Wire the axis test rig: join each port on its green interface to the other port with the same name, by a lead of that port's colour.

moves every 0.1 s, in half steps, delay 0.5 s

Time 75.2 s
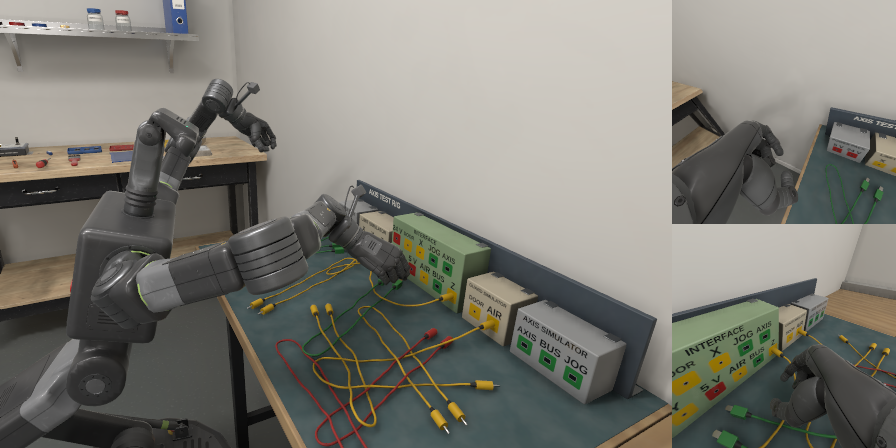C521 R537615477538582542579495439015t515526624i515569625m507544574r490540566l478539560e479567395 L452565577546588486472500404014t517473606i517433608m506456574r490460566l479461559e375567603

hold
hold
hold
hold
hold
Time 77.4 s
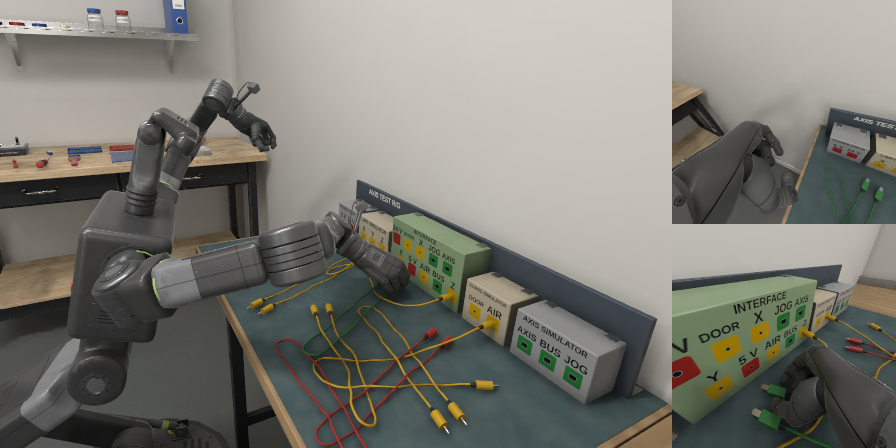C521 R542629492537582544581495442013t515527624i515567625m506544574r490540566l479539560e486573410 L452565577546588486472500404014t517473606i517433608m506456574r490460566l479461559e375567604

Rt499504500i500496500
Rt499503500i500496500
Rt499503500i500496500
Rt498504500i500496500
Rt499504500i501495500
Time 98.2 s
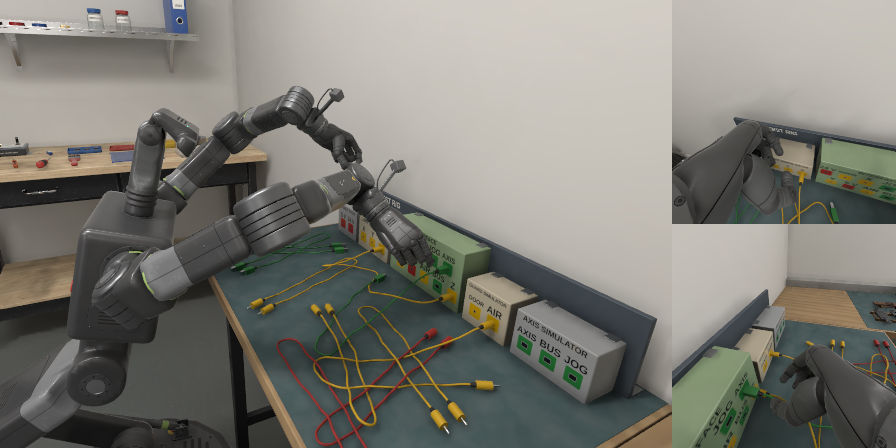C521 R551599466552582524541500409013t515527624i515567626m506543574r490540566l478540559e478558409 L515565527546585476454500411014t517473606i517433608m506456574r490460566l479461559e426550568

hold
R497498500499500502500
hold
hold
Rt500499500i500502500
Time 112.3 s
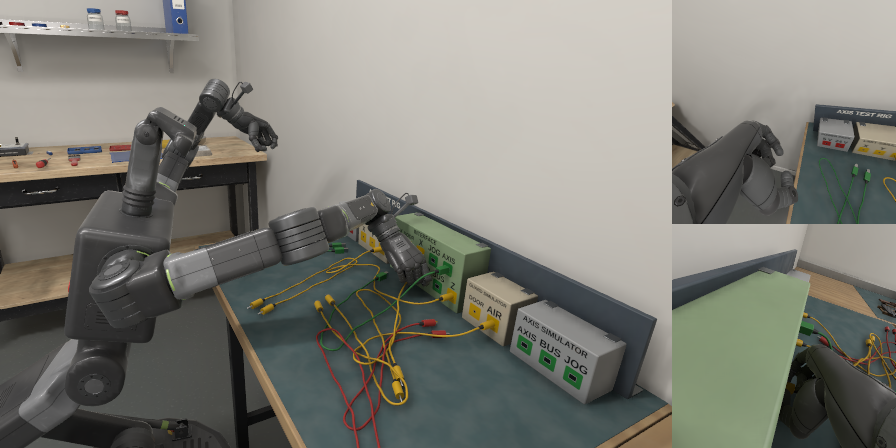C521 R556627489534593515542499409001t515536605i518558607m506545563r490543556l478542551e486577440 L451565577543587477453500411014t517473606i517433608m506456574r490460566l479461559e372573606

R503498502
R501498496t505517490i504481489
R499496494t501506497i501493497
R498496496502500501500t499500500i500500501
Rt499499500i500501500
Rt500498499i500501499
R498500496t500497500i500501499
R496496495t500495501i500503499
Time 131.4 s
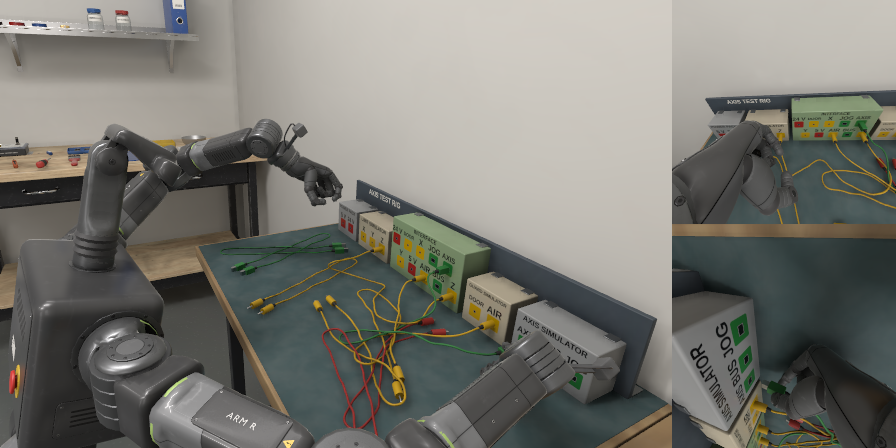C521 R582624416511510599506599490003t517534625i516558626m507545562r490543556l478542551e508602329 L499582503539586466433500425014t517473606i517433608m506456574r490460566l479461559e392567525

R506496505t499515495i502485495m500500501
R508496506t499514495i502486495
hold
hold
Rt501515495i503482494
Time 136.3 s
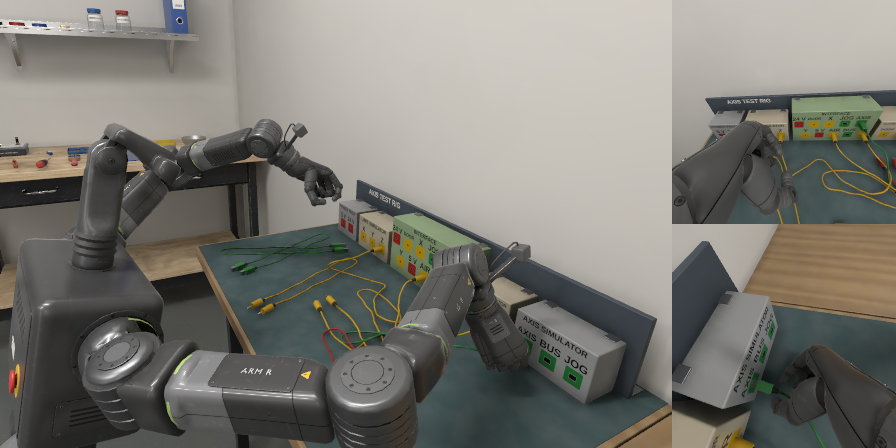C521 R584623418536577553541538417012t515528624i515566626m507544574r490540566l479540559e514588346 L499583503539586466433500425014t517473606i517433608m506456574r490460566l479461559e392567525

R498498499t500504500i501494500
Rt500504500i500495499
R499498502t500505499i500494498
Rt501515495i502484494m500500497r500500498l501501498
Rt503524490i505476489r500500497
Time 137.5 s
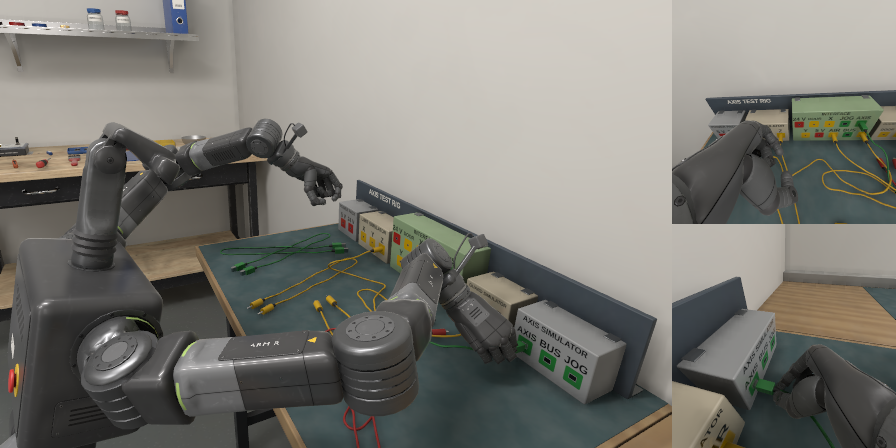C521 R584623419552582524541501409000t515538624i516552626m507544571r490540563l479540557e516584359 L499582503539586466433500425014t517473606i517433608m506456574r490460566l479461559e392567525

R510498513498498499500m500500497l500500498
R512498517
R512496517
R515498517m500501499r500501499l500501499
R513498515
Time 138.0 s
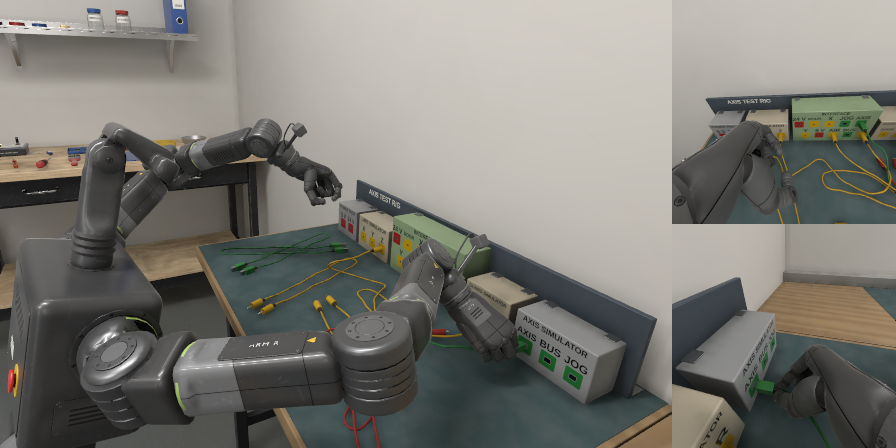C521 R584623418552582524541501409000t514538624i516553626m507544566r490540559l479541554e516584359 L499582503539586466433500425014t517473606i517433608m506456574r490460566l479461559e392567525

hold
Rt507526488r500502499
hold
hold
hold
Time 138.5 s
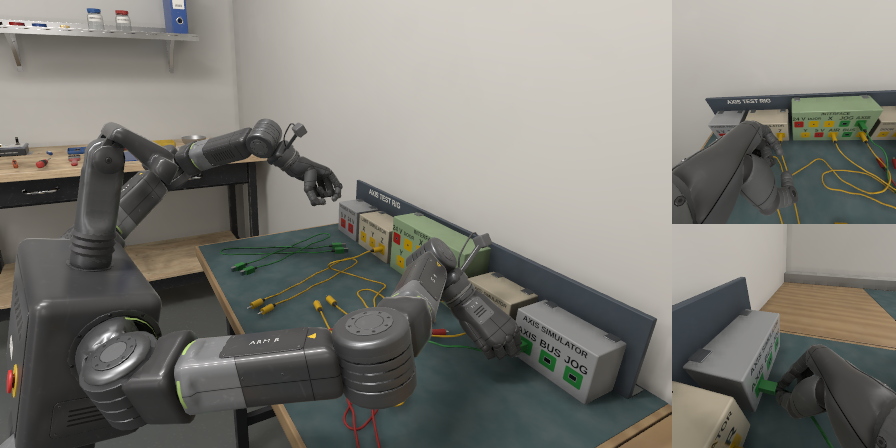C521 R586623420552582523541499409000t511539623i516554626m507544563r490541557l478541552e516585362 L499582503539586466433500425014t517473606i517433608m506456574r490460566l479461559e392567525

R501496506t507526489r499500500
R494496498t506518493i504478490m500500502r499499502l500500501
R492496497t504502499i501496497m500499506r500499504l501498505
R491492498t503499501i500500499m500497509r500497507
R484474495t503492501i499507499m500499508r500498507l501498506
R474456488t503486501i499512499r500499505
R460448479t501488500i499513498r500500502l500500502e492478474
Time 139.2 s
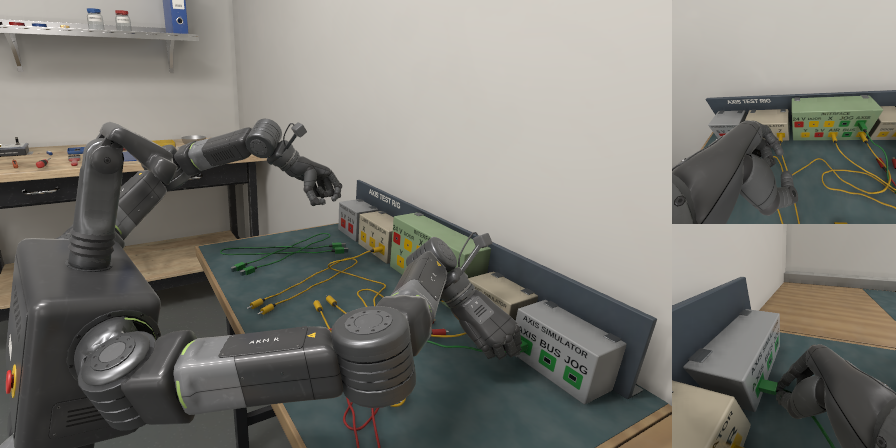C521 R586623420552582522540499409000t511540623i516554626m507545563r490543556l478541551e516585362 L499582503539586466433500425014t517473606i517433608m506456574r490460566l479461559e392567525

R456456476t500494500i499507500m500500501r500500502l500500501e492478474
R468472483t499499500i499501501
Ri500498501
hold
hold
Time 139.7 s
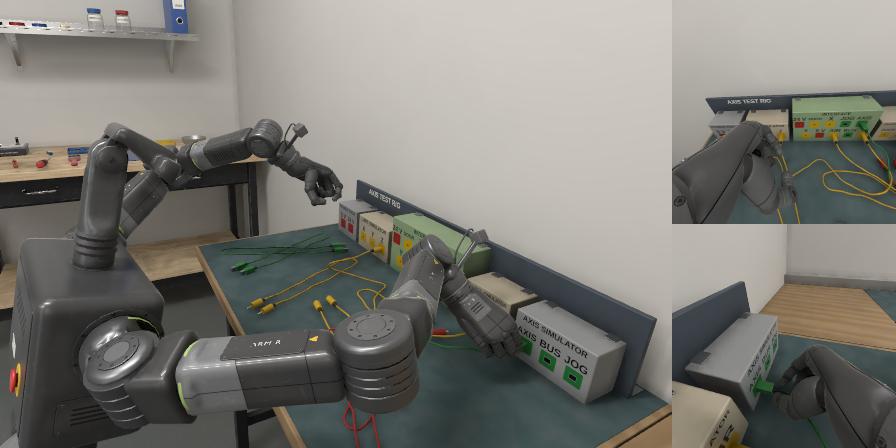C521 R585621419552582524541500409001t515535624i516559625m507543572r490540564l479539558e516583359 L499583504539586466433500425014t517473606i517433608m506456574r490460566l479461559e392567525

hold
hold
hold
R486484495
R477472490
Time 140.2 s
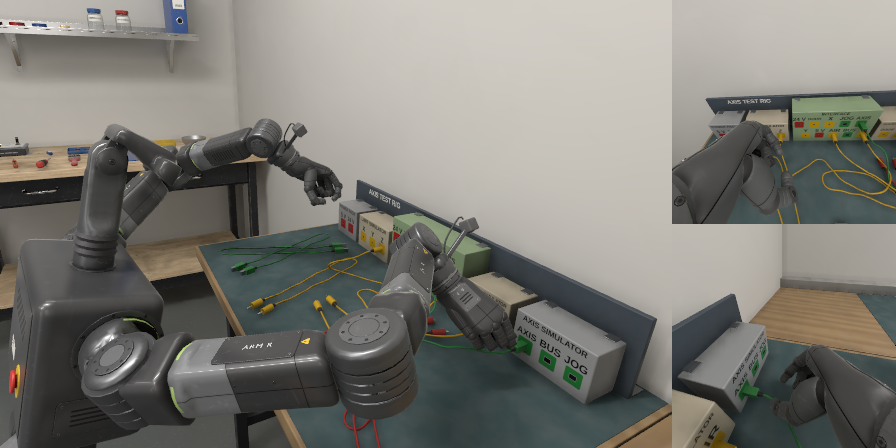C521 R578614415552582524541500409014t515526624i515568626m507543574r490540566l479539559e514581354 L499582503539586466433500425014t517473606i517433608m506456574r490460566l479461559e392567525

R473462486
R474466488
R483478492
R491490495
hold
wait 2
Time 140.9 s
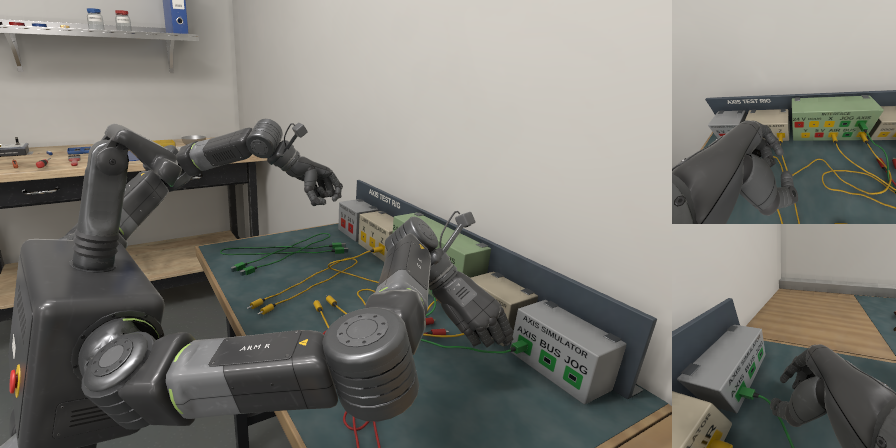C521 R575610414552582524542500409014t515526624i515567626m507543574r490540566l479539559e514579352 L499582503539586466433500425014t517473606i517433608m506456574r490460566l479461559e392567525

B501503498
B503510494
B506521487
L495500506498500499500 B509532479
B512542472
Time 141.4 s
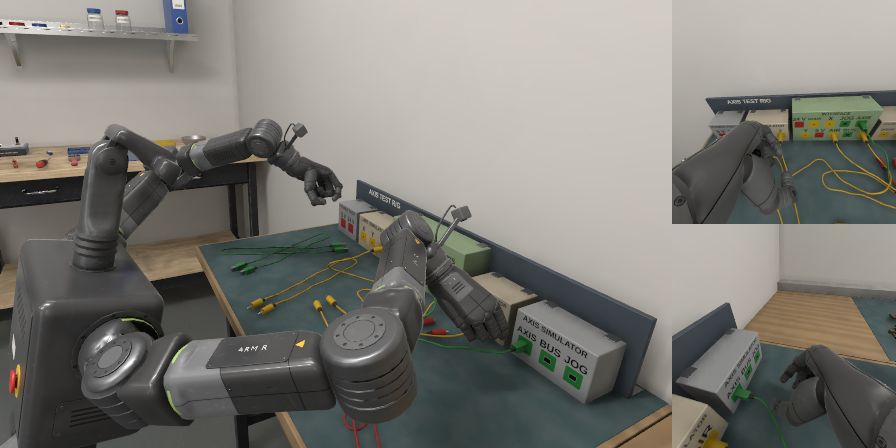C521 R573608413552582524541500409014t515526624i515567626m507543574r490540566l479539559e513579351 L499583503539586466433500425014t517473606i517433608m506456574r490460566l479461559e392567525

L495498504 B515551466
B517557463
B519563459
B521567456
B522568455
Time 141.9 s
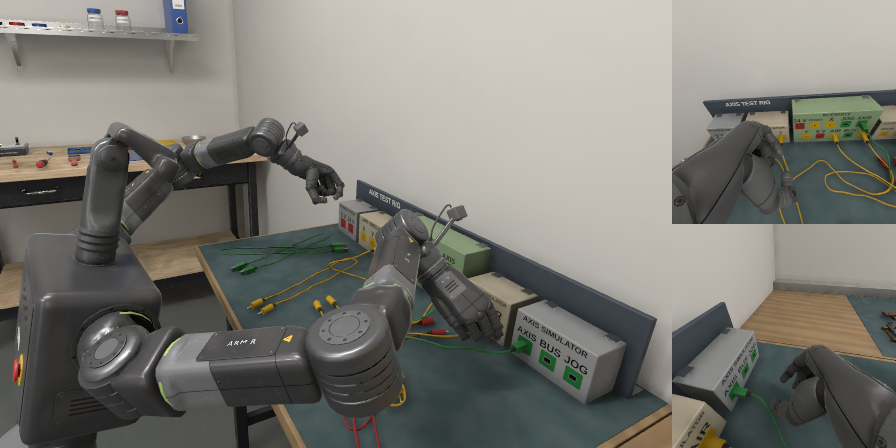C521 R570608413553582522538500407014t515526624i515567626m507543574r490540566l479539559e509579354 L500582507537585464430500428014t517473606i517433608m506456574r490460566l479461559e393568532

B521567456
B520564458
B519560460
B517554464
B514546470
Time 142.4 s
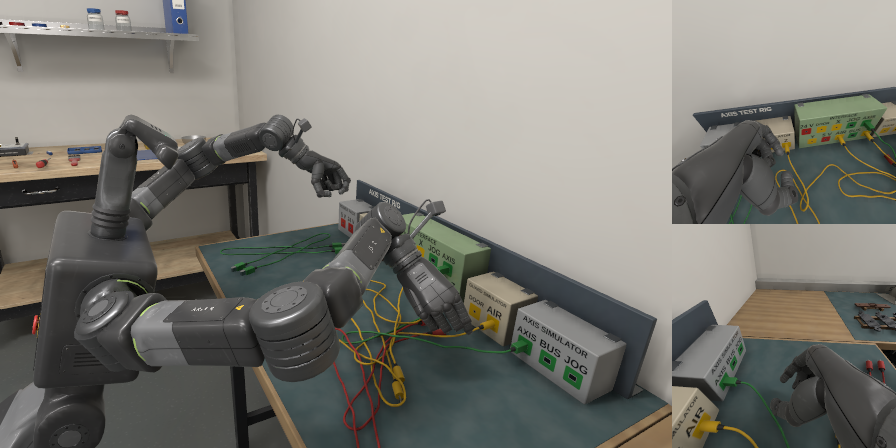C521 R559608418556582514524500403014t515526624i515567626m507543574r490540566l479539559e491579366 L503582520532585459421500439014t517473606i517433608m506456574r490460566l479461559e401568559

B510537476
B507527483
B504516489
hold
R501500496
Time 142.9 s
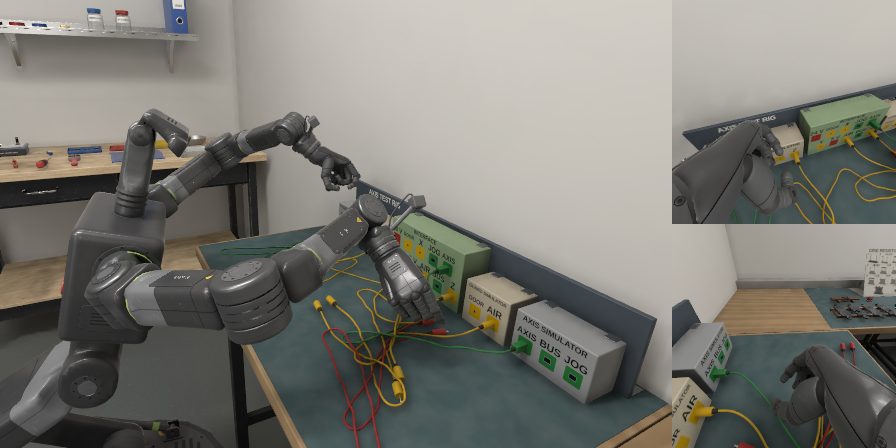C521 R549608424557582505510500400014t515526624i515567626m507543574r490540566l479539559e474579383 L509582533526585454413500451014t517473606i517433608m506456574r490460566l479461559e413568586

hold
hold
hold
hold
Rt500498501i500503501
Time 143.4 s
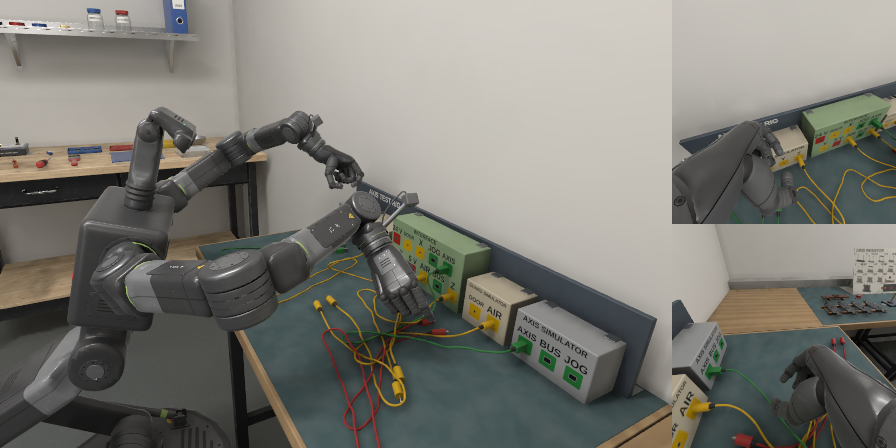C521 R546607426558582503505500400014t515526624i515567626m507543574r490540566l479539559e468579389 L511582537524585453411500455014t517473606i517433608m506456574r490460566l479461559e419567596

Rt500488502i499515502
Rt500474501i499528500
Rt500467498i500532497
Rt500474496i501523496
hold
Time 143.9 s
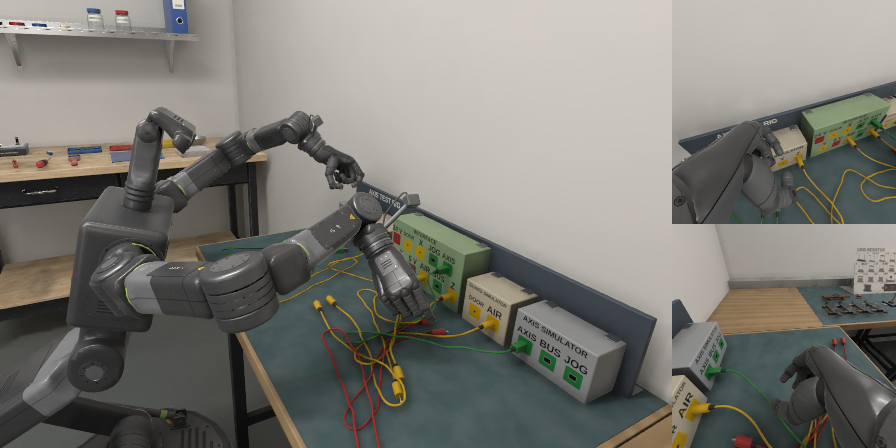C521 R547608425557582503506500400014t515526625i515568626m507543574r490540566l479539559e468579389 L511582537524585453411500455014t517473606i517433608m506456574r490460566l479461559e419568596

hold
Rt500498500
hold
hold
hold
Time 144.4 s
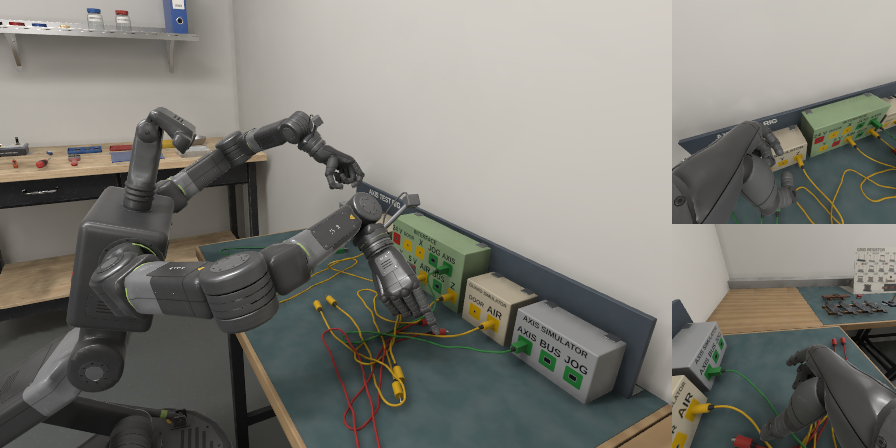C521 R547608425557582503506500400067t515491624i515604624m507543574r490540566l479539559e468579390 L511582536524585453411500455014t517473606i517433608m506456574r490460566l479461559e419568596

R497510513499498504500t500509501i500489502 L476488504
R496524528500496510500t500511501i500484501 L453478512
R496540545498490519500t500512501i500484496 L428468535
R495546552497488523500t500510498i500487489 L412470558
R497548553496486525500t500511491i501488483 L401470580502500501500e416510556
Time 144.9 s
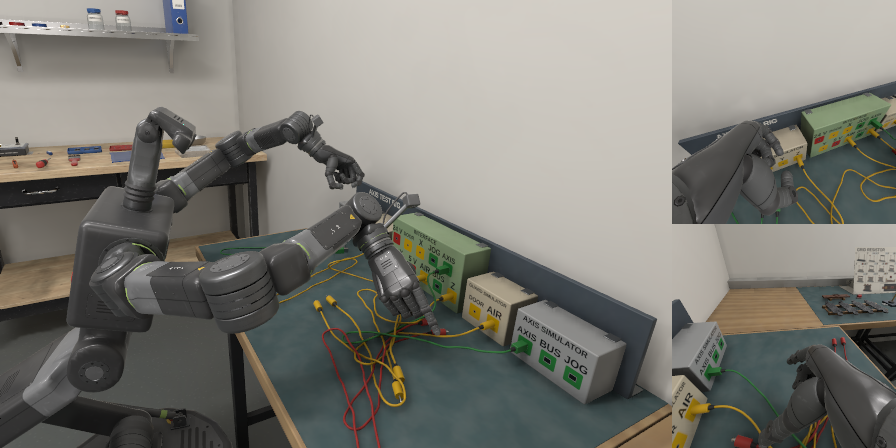C521 R547608425557582503506500400072t515488623i515606623m507543574r490540566l479539559e468579390 L511582536524585453411500455014t517473606i517433608m506456574r490460566l479461559e419568596

R498544549497490523500t501513483i501490488 L398474586e410516554
R498536539498492516500t501510485i501490494 L395470591503502502500e404518550
R496528528498496509500t501509491i501490499 L395474591
R496514515t501510497i501495500 L397472587503500502500
Rt501510499i501496500 L398472586503500502500
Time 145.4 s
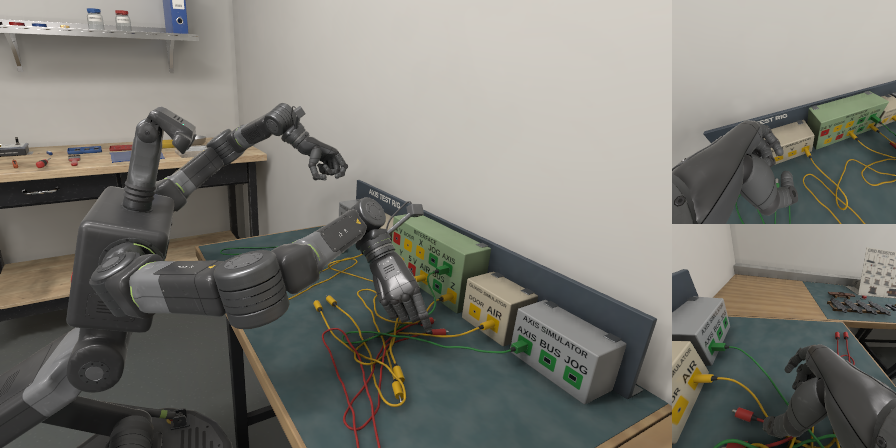C521 R546616434546589505512500401044t515504623i515583617m507543574r490540566l479539559e472580394 L497577544524585454411500455014t517473606i517433608m506456574r490460566l479461559e410568603

Rt500502499i501496499r500500499 L400474584503500502500
Rt500497500i500498500r500501500 L404476582
Rt500500499r500501500 L415478571503500502500e437526512
Rt500503500r500500501 L427480562e450518507
Rt500505500 L445484546e462512503
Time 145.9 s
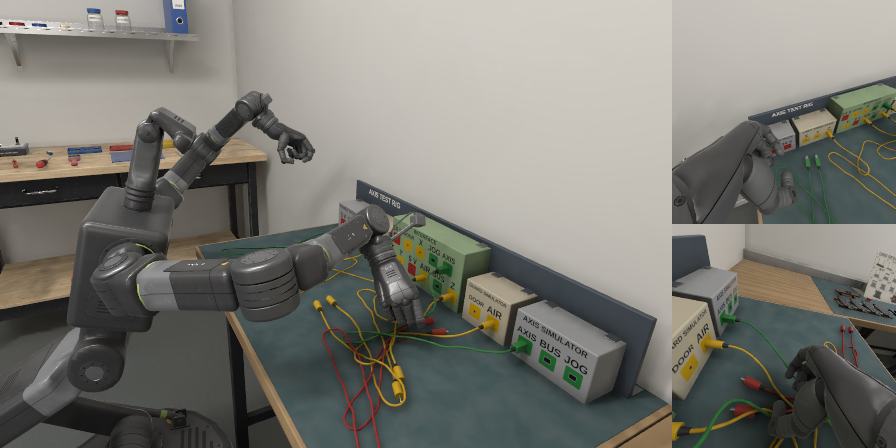C521 R546624441537593506516499401020t517522607i517569608m507543574r490540566l479539559e476582401 L472571566523586455411500454014t517473606i517433608m506456574r490460566l479461559e387573615

Rt500504499i501496498m500500499r500500499 L459490534
Rt500501500i500501500m500500501r500500499 L479492517
hold
Ri499502501 L498496499
Rr500500501
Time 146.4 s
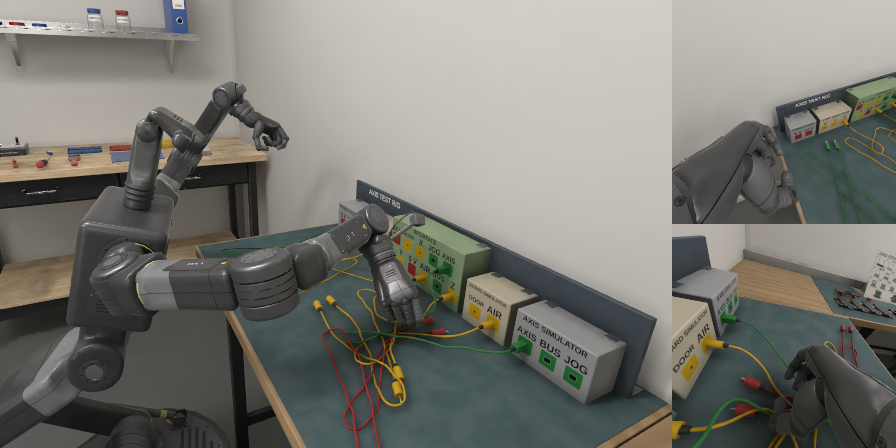C521 R545624441537593506516499401015t517525606i517567608m507543574r490540566l479539559e476582401 L451566584523587457411500454014t517473606i517433608m506456574r490460566l479461559e370580619

hold
hold
hold
hold
R500498497 L500498497
R499498494 L499498494
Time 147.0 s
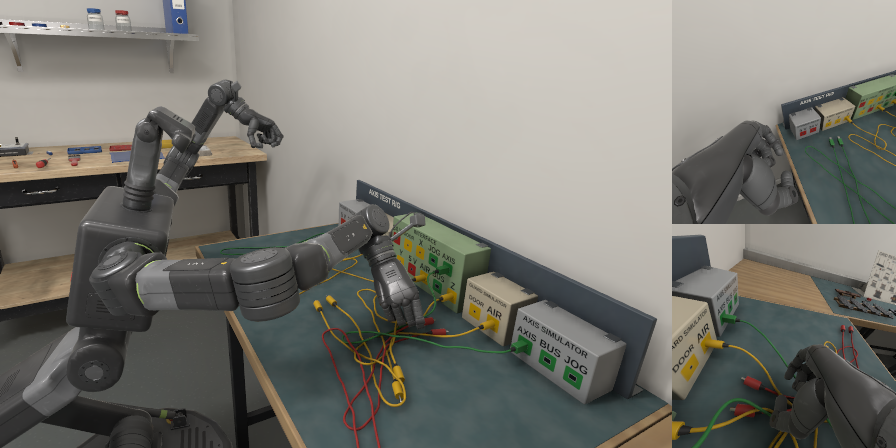C521 R545624441537593506516499401014t517526606i517567608m507543575r490540566l479539559e476582401 L448565588522588457411500455014t517473606i517433608m506456574r490460566l479461559e367582619

L500498493
L499498494
R500498497
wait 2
R522506501
R545516504
R558530507502502501500e520514543
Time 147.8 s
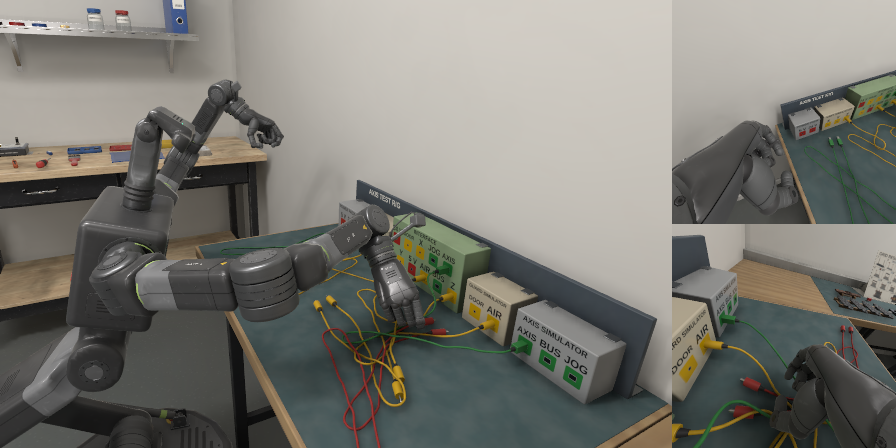C521 R546624441537593506516499401014t517526606i517567608m507543575r490540566l479539559e476582401 L448565587522588457411500455014t517473606i517433608m506456574r490460566l479461559e367582619

R555536504e518514542
R538536504
R520532500
R506524492t501500500
R504516485
R501508486
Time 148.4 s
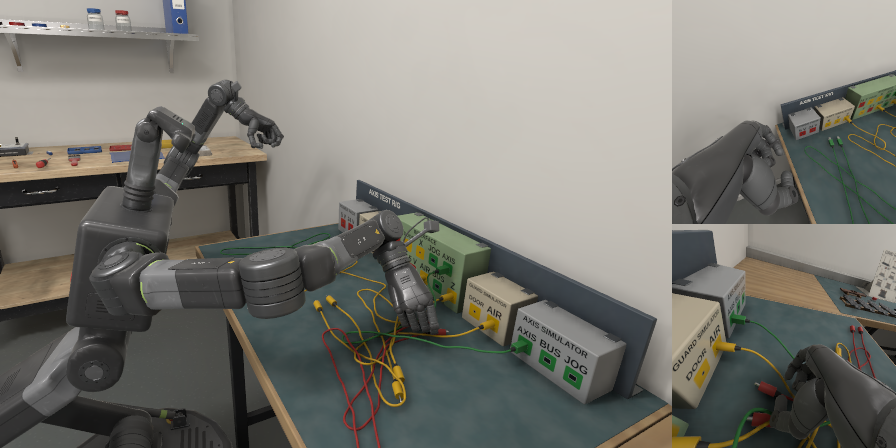C521 R554628442536593506516500401014t517526606i517567608m507543575r490540566l479539559e478584406 L448565587522588457411500454014t517473606i517433608m506456574r490460566l479461559e367582619

R500508490t499501500
hold
Ri500501500
R498506493i500497500
Ri501495500
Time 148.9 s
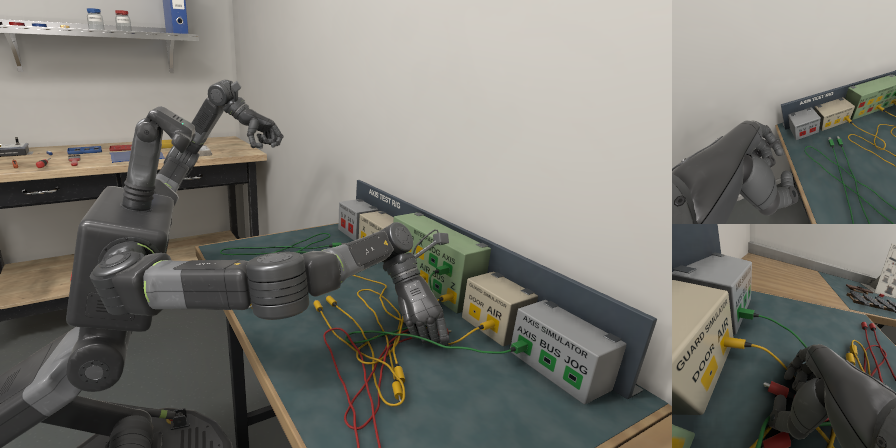C521 R558634441537593506516500401014t518526607i517567608m507543575r490540566l479539559e480587409 L448565587522588457411500454014t517473606i517433608m506456574r490460566l479461559e367582619

hold
Ri501495500
Ri500495500
Rt498501499i500495500
Ri500495500
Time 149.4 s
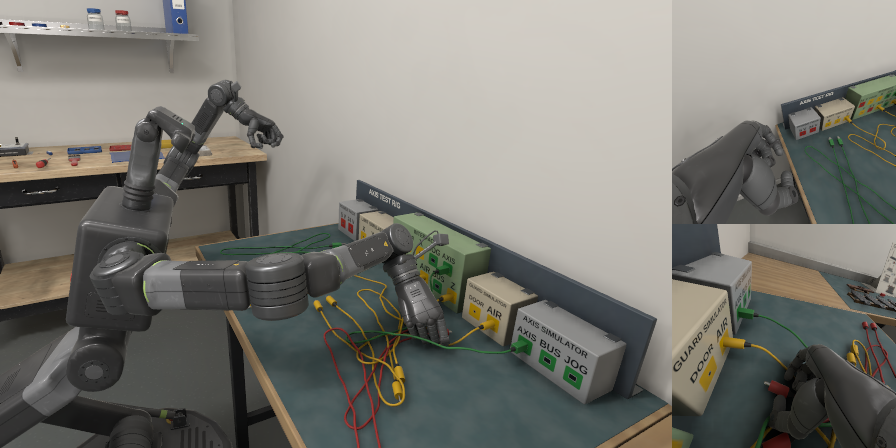C521 R558634441537593507516501401014t519526607i517565608m507543575r490540566l479539559e480587408 L448565588522587457411500454014t517473606i517433608m506456574r490460566l479461559e367582619

Ri501495500
Ri501495500
Ri501495500
Ri500495500
Ri500499500
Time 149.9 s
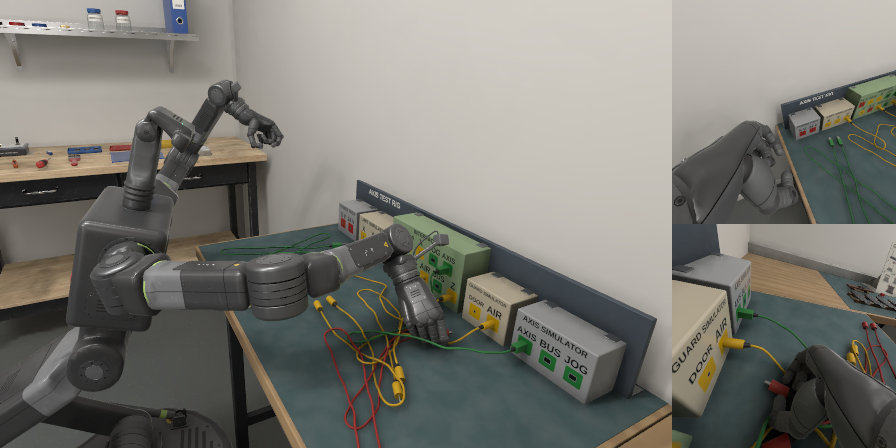C521 R558634441537593506516501401010t519526607i518559608m507543575r490540566l479539559e480587408 L448565587522588457411500455014t517473606i517433608m506456574r490460566l479461559e367582619

Rt499507498i501494496m500500498r500500498l500501499
R498506496t500514495i502489492m500500497r500500497l501501498
Rt500518493i503486490m500500497r500500497l501500497
Rt500516492i503484490m500500497r500500497l501500497
Rt500516492i503483489m500500497r500500497
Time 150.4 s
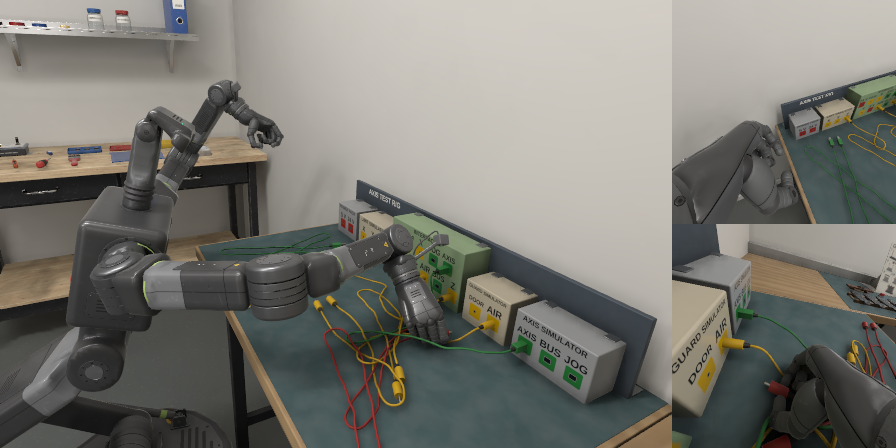C521 R559634441537593506516501401008t518525607i519553609m507543575r490540566l479539559e480587408 L448565587522588457411500455014t517473606i517433608m506456574r490460566l479461559e367582619

Rm500500497r500500497l500500498
Rt500515491i504482488m500500497r500500497l500500498
hold
R498496493t500515491m500500497r500501497l500501498
R498476493
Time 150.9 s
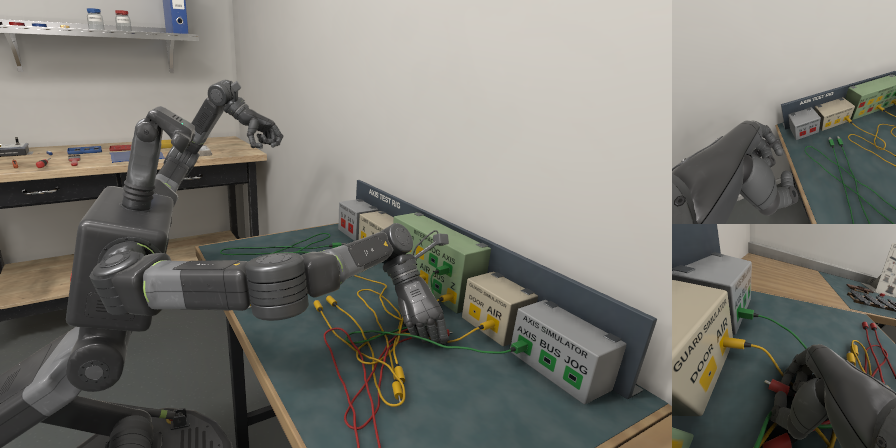C521 R558634441537593506516501401003t519531607i519554609m507543571r490540562l479539556e480587408 L448565588522587457411500454014t517473606i517433608m506456574r490460566l479461559e367582619

R496446499500500500500i504481487m500500497l500501498
R489414514500496500500t500516490m500501498r500501498e494460511
R473408542500490500500e494452518
R454424576500486500500
R442454602500482500500i504480486m500501499r499502499l500501499
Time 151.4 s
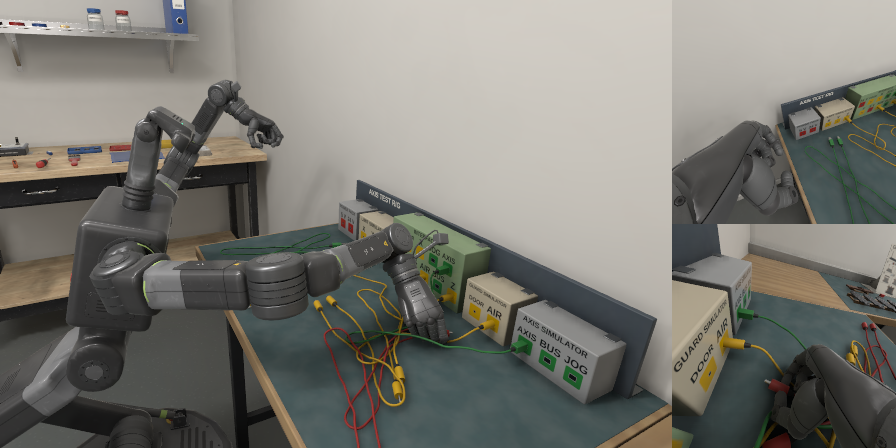C521 R558633441537593506516500401002t519532607i519554610m507543566r490541558l479540553e480587408 L448566587522588457411500455014t517473606i517433608m506456574r490460566l479461559e367582619

R435480614500480500500
R434498616499480502500e506486548
R432508617499480502500e506486555
R438514614500480500500e502476562
R446526612502482501500e505490569
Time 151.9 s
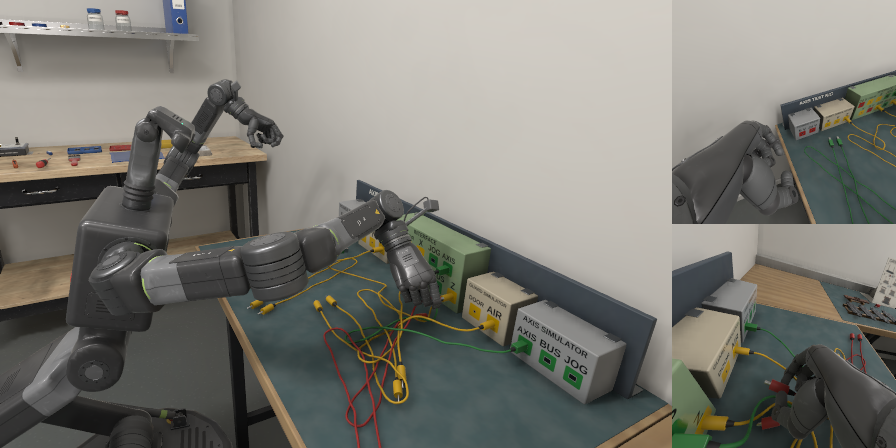C521 R553616450536593509522500402002t518532607i519555610m507544564r490542556l478541551e478579411 L448565587522588457411500455014t517473606i517433608m506456574r490460566l479461559e367581619

R473536598500486503500e507504573
R509540577500490503500
R534534554502494501500
R540528533
R529516518
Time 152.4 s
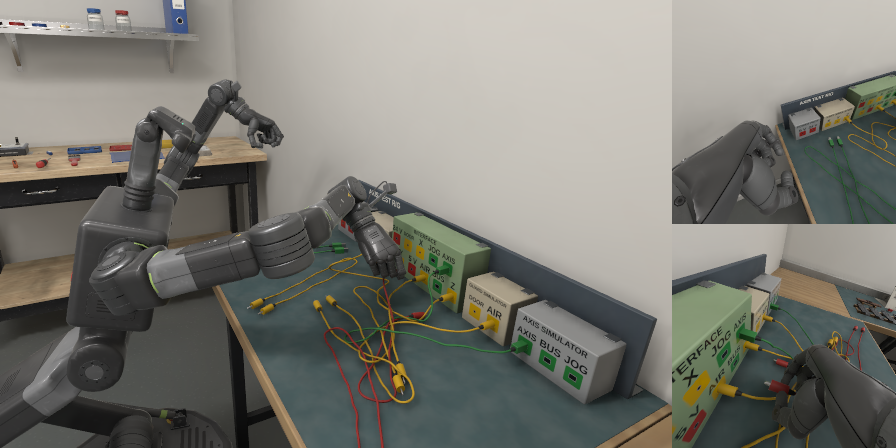C521 R537617479535593514539499408003t518532608i519555610m507545563r490543556l478542550e480575422 L448565587522588457411500455014t517473606i517433608m506456574r490460566l479461559e367581619

R514504505
hold
hold
hold
hold
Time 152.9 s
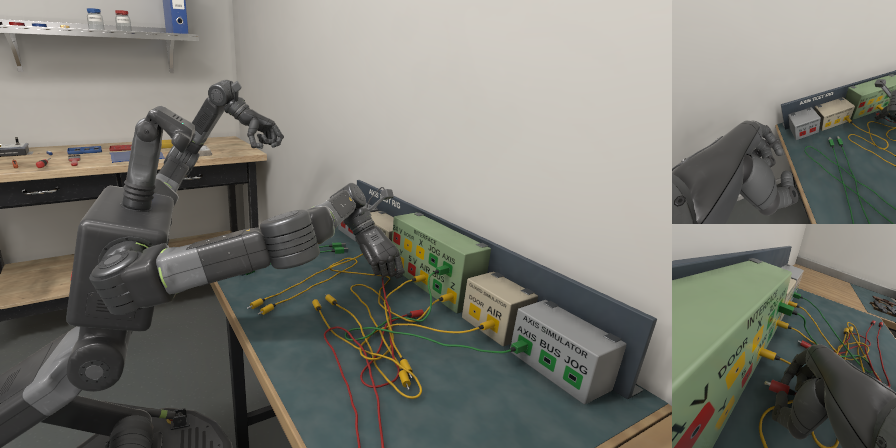C521 R541626495532593516544501410003t517532608i519555610m507545563r490543556l478542550e481578438 L448565587522588457411500454014t517473606i517433608m506456574r490460566l479461559e367581619

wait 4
R512498504497500500500
R524496508
R524498511
R517496508
R512496504500500500500
R510496503
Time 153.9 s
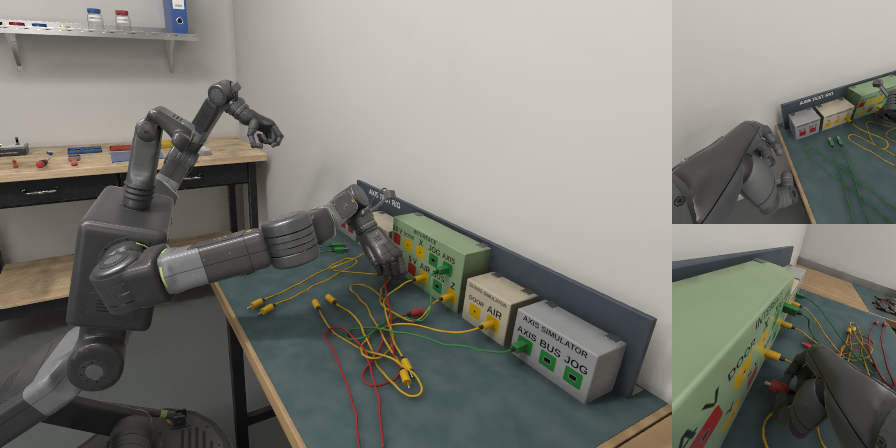C521 R542626496532593516544501410003t517532608i519555610m507545563r490543556l478542550e481579439 L448565587522588457411500455014t517473606i517433608m506456574r490460566l479461559e367581619

R508498503
hold
hold
hold
hold
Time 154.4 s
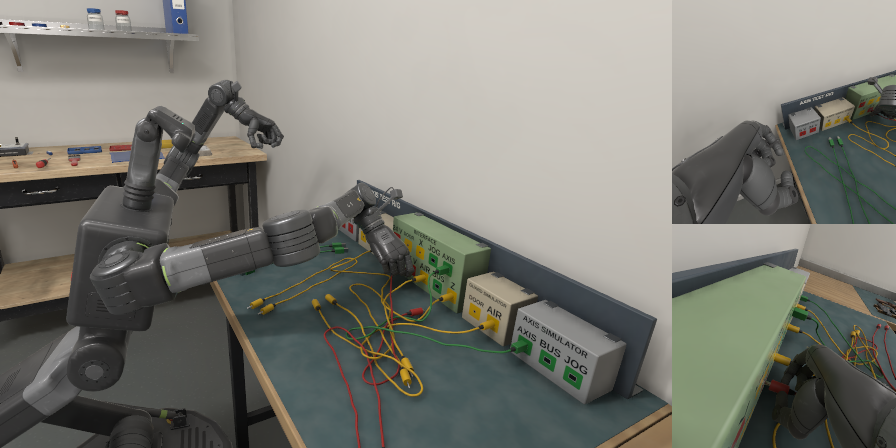C521 R547626498532594515544499410003t517532608i519555610m507545563r490543556l478542550e481580444 L448565587522588457411500454014t517473606i517433608m506456574r490460566l479461559e367581619

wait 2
R503498502500502500500t504522485i506475479l500500501
R507500508500504500500t505524483i507473477
R510500510i507473476
R511500511t505524483l501500500
R511498511
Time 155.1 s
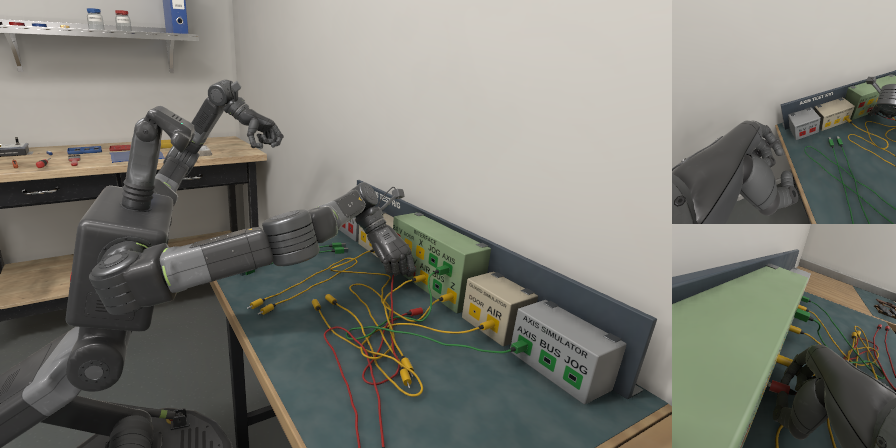C521 R548626498532594515544499410003t516532607i519555610m507545563r490543556l478542550e481581446 L448565587522588457411500455014t517473606i517433608m506456574r490460566l479461559e367581619

R511498511
hold
R511498509
hold
hold
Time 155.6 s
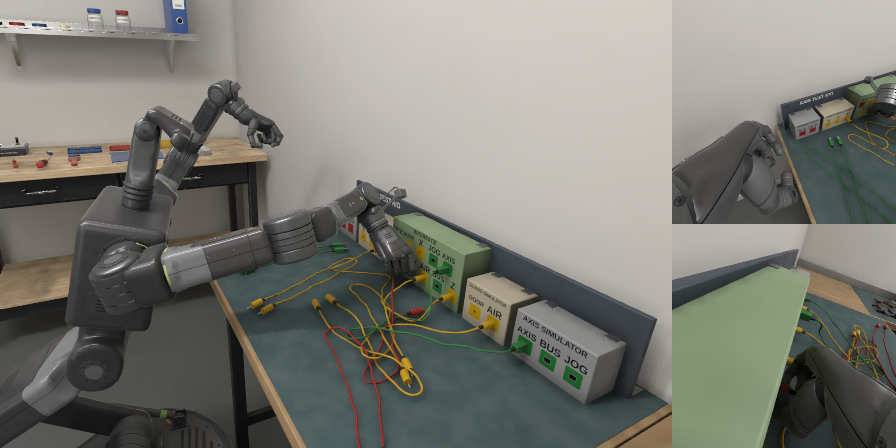C521 R549626499532594514542499409002t516534607i518556610m507545563r490543556l478542551e481582449 L448565587522588457411500455014t517473606i517433608m506456574r490460566l479461559e367581619

hold
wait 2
R504496501
R501496496t505517489i506476484
R499496494t502507497i502491496
R501496496t499500500i500501500
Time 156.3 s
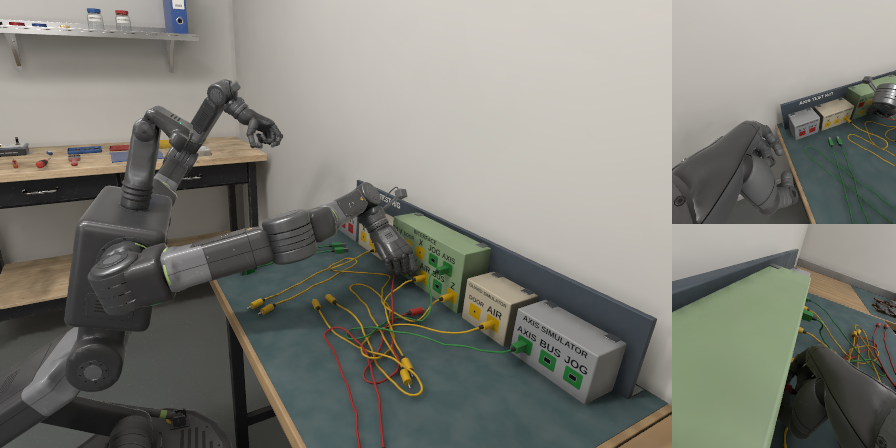C521 R549626500532594514542499409001t515535606i518557610m507545563r490543556l478542551e481582450 L448565587522588457411500455014t517473606i517433608m506456574r490460566l479461559e367581619

R500496497t499499500
Rt500498499i500501499
Rt501498499i500501499
R496496495t501495499i499506499m500499502r500499501l500499501
R490484493t502493501i499508498m500499505r500499502e498488496
R481472488t502496500i500503499m500498507r500498506l501498505e497478488
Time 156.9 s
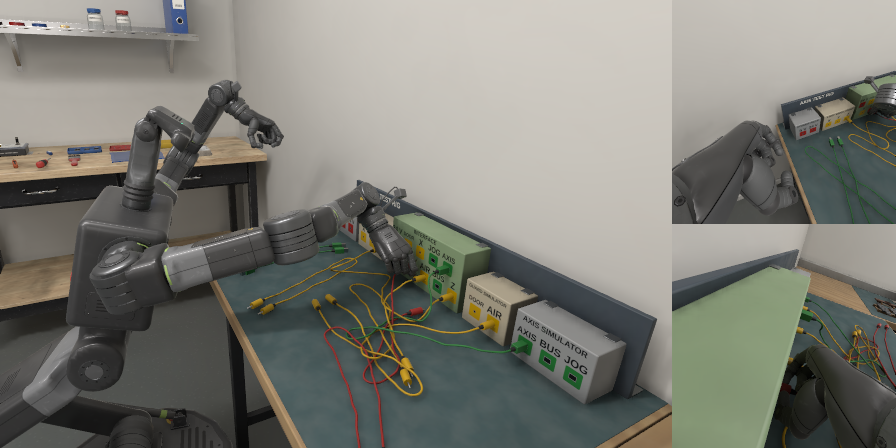C521 R549626500532594514543499410003t515534607i518558610m507545563r490543556l478542551e481582449 L448565588522587457411500454014t517473606i517433608m506456574r490460566l479461559e367581619

R467462480t502496500i500503499m500499507r500499504l501499504e498474473
R455462473t501500499m499500506r501497504e497474458
R452466471t501501500r500498504l500500502e496472456
R457476474t500502500e497480465
R472486484m500500501r500500502l500500502
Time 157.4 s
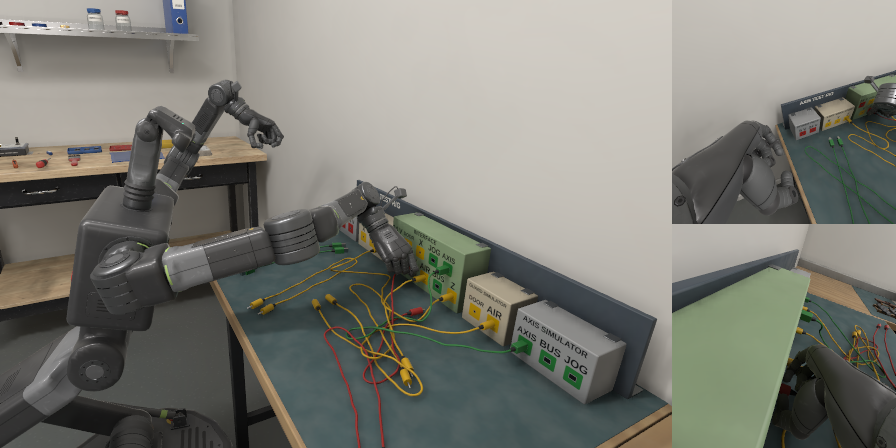C521 R549625499532594514543499410011t515528607i517564609m507544565r490543557l478541552e481581448 L448565587522588457411500454014t517473606i517433608m506456574r490460566l479461559e367581619

Rr500501502
Rl500500502
hold
Rl501500501
Rl501499501
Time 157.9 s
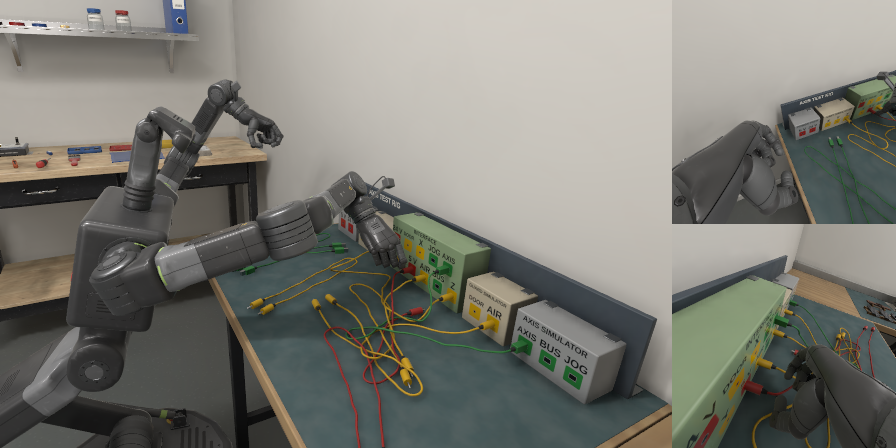C521 R539618494532594514543499410014t517526607i517567608m506543573r490539564l478540557e480574438 L448565587522588457411500455014t517473606i517433608m506456574r490460566l479461559e367582619

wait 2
R480490487
R462482473500496500500e492476464
R451482459501474498500e483462421
R449490451501450498500e480472389
R453500449502436501500e479496373
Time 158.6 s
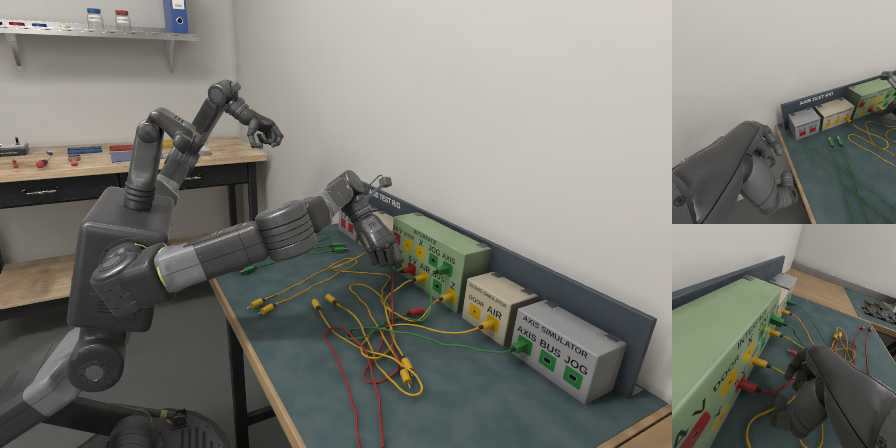C521 R538617493532594514543499409013t517527606i517567608m506543574r490540566l479539560e480574437 L448565587522588457411500455014t517473606i517433608m506456574r490460566l479461559e367582619

R464500455502430501500e481524377
R469502461502428501500
R472504464500430500500
R474504465500430500500
R474504465503430500500
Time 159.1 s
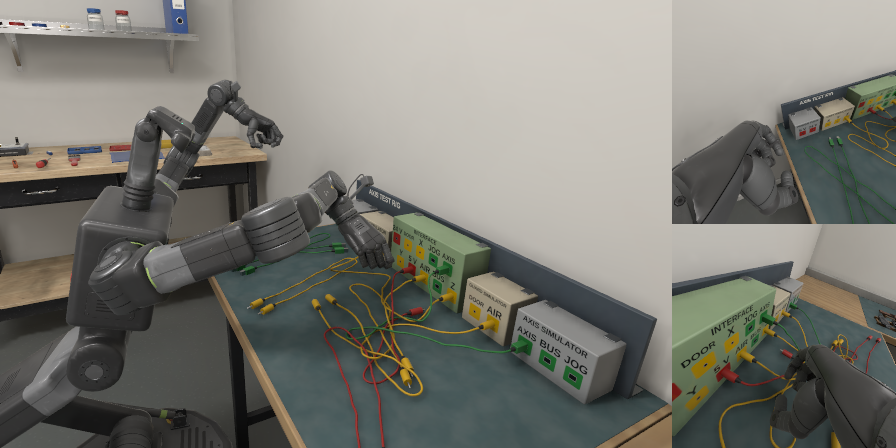C521 R529615486529593521561499421013t517527606i517567608m506543574r490540566l479539560e477568424 L448565587522587457411500455014t517473606i517433608m506456574r490460566l479461559e367581619

R476508466502430501500e458542414
R476510466503428500500e454540422
R474512468502428501500e457538434
R473514466502428501500e461536442
R471518465500430500500
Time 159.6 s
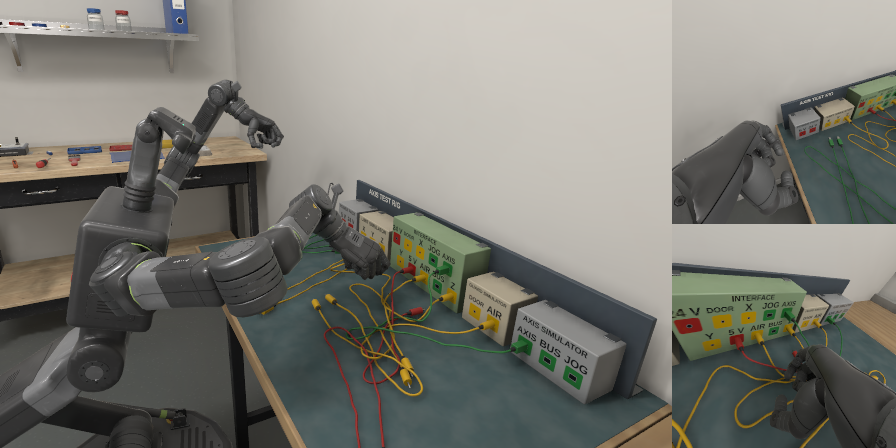C521 R521616478512593534595500468013t517527606i517567608m506543574r490540566l479539560e471576395 L448565587522587457411500455014t517473606i517433608m506456574r490460566l479461559e367582619

R471522462501432498500
R473520466501446498500
R475520470502462501500
R482512484
R492504491500494500500
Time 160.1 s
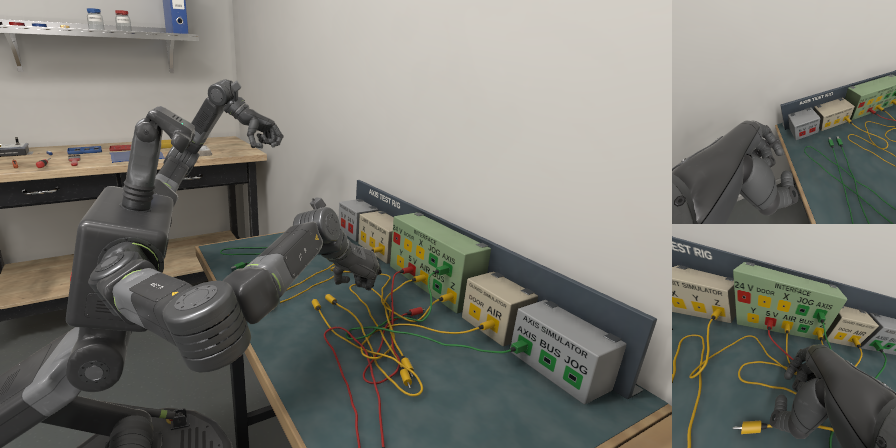C521 R514619470489593536596501527013t517527606i517567608m506543574r490540566l479539560e460585377 L448565587522588457411500455014t517473606i517433608m506456574r490460566l479461559e367582619

hold
hold
hold
hold
hold
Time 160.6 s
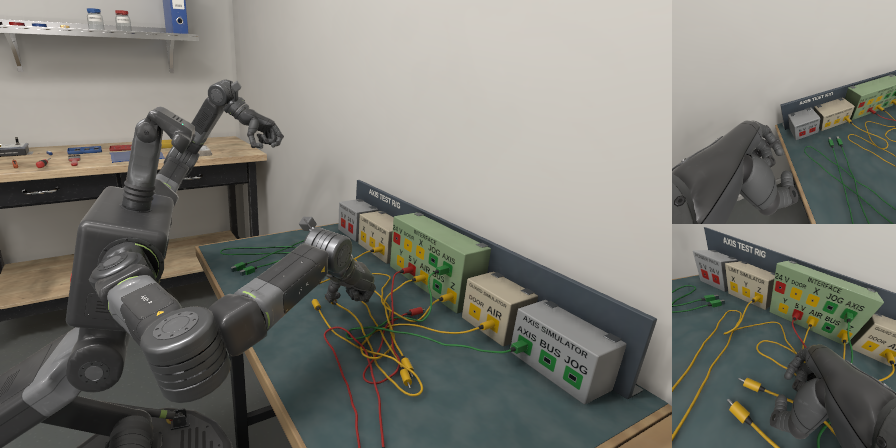C521 R508624463478592531582500557013t517527606i517567608m506543574r490540566l479539560e455592370 L448565587522588457411500455014t517473606i517433608m506456574r490460566l479461559e367582619

R487506520
R474514540
R465528552
R469534547
R477536533
R487532517500500500500
R498522506
R504514505
